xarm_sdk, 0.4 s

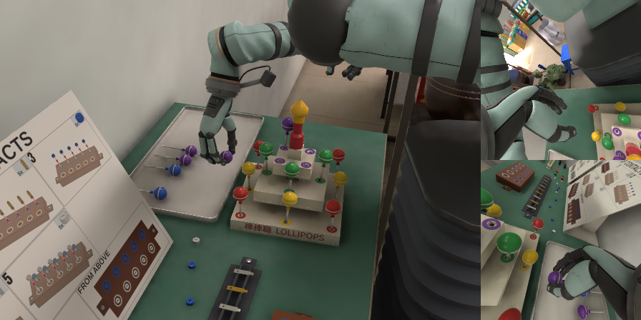R 489 -115 878, -26 -11 -96, 59 77 -24, 19, tips 13 23 104, 20 54 105, 5 54 105. L 289 -153 1043, 31 12 -94, 77 56 32, 32, tips 12 -17 104, 20 -61 105, 5 -61 105. Base. Camera 403 713 1398, 6 -84 -54, -100 -8 2
right.set_servo_cartesian([488.9, -114.7, 877.9, -165.8, -7.7, 140.3])
right.set_gripper_position(196)
right.move_thumb(13.0, 22.6, 104.4)
right.move_index(20.3, 53.9, 104.8)
right.move_middle(5.1, 53.8, 105.4)
left.set_servo_cartesian([289.3, -153.3, 1042.6, 161.4, 4.5, 124.4])
left.set_gripper_position(337)
left.move_thumb(12.4, -16.7, 104.4)
left.move_index(20.2, -61.0, 104.8)
left.move_middle(5.3, -61.4, 105.1)
base.move(0.0, 0.0, 0.0)

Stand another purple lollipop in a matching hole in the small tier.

right.set_servo_cartesian([487.0, -117.7, 940.1, -159.5, -22.2, 147.2])
right.set_gripper_position(36)
right.move_thumb(13.2, 33.9, 101.4)
right.move_index(19.5, 49.0, 103.9)
right.move_middle(5.5, 47.3, 102.8)
left.set_servo_cartesian([354.2, -147.7, 1062.4, 145.5, 8.0, 115.5])
left.set_gripper_position(333)
left.move_thumb(12.5, -16.3, 104.4)
left.move_index(20.2, -60.3, 104.8)
base.move(0.1, 0.0, 0.0)
